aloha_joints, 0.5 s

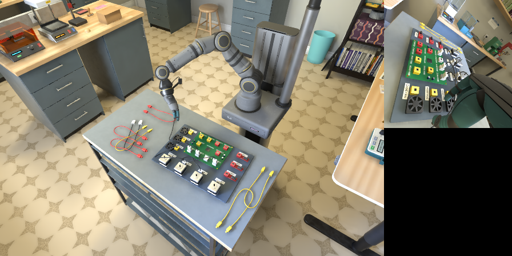R joints 76 36 50 85 9 71 -88, 443 -191 973, -6 1 -100, 57 82 -3, 19, tips 13 17 104, 13 62 105, 5 37 62. Torso joints 510. Base. Camera 1006 405 1758, -51 -45 -73, -62 78 -5
[1.318, 0.624, 0.877, 1.492, 0.161, 1.233, -1.544, 0.24, 0.013, 0.017, 0.104, 0.013, 0.062, 0.105, 0.005, 0.037, 0.062, 0.510, 0.000, 0.000, 0.000]

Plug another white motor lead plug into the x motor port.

[1.244, 0.801, 0.671, 1.128, 0.080, 1.371, -1.307, 0.24, 0.013, 0.017, 0.104, 0.013, 0.061, 0.105, 0.005, 0.037, 0.062, 0.510, 0.000, 0.000, 0.000]
